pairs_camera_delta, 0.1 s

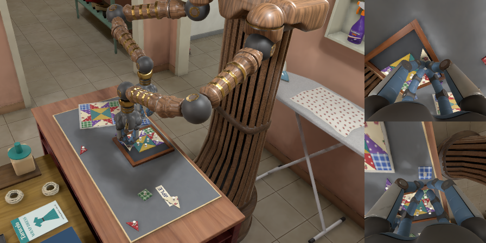R -195 -50 1870, -5 79 61, 88 32 -35, 17, tips 0 -19 178, 19 0 179, 0 18 179, -18 0 179. L -257 91 1706, -5 79 60, -66 42 -62, 5, tips 0 12 178, 12 0 179, 0 -12 179, -13 0 178. Base. Camera 2078, 6 -79 -61

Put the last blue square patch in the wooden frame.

R: position x=-1 y=+3 z=+9 rotation rx=+0.0 ry=-0.4 rz=-0.4 grip=-1 thumb thumb_x=+0 thumb_y=+0 thumb_z=+0 index index_x=-1 index_y=+0 index_z=+0 middle middle_x=+0 middle_y=-1 middle_z=-1 ring ring_x=+0 ring_y=+0 ring_z=+0 | L: position x=-1 y=+7 z=+5 rotation rx=+0.0 ry=+0.0 rz=-0.1 grip=-5 thumb thumb_x=+0 thumb_y=-11 thumb_z=-7 index index_x=-15 index_y=-1 index_z=-9 middle middle_x=+0 middle_y=+18 middle_z=-11 ring ring_x=+14 ring_y=-1 ring_z=-8
